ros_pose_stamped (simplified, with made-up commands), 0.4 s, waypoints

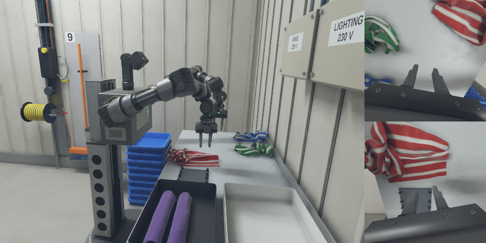R 502 -72 126, -1 0 -100, 97 26 -1, 36. L 559 214 142, 0 0 -100, -100 -3 0, 36. Base. Camera 580 -1249 558, -17 95 -25, 98 17 1
right_pose: {position: {x: 0.5017, y: -0.0723, z: 0.1265}, orientation: {x: -0.608, y: -0.794, z: 0.004, w: 0.003}}
right_gripper: {position: 0.0362}
left_pose: {position: {x: 0.5595, y: 0.2138, z: 0.1419}, orientation: {x: 0.718, y: -0.696, z: 0.001, w: 0.000}}
left_gripper: {position: 0.0360}
base: {forward: 0.0000, left: 0.0000, turn_left: 0.000}

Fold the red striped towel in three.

right_pose: {position: {x: 0.5387, y: -0.0569, z: 0.0957}, orientation: {x: -0.624, y: -0.781, z: 0.000, w: 0.000}}
left_pose: {position: {x: 0.5594, y: 0.2136, z: 0.1421}, orientation: {x: 0.718, y: -0.696, z: 0.001, w: 0.000}}
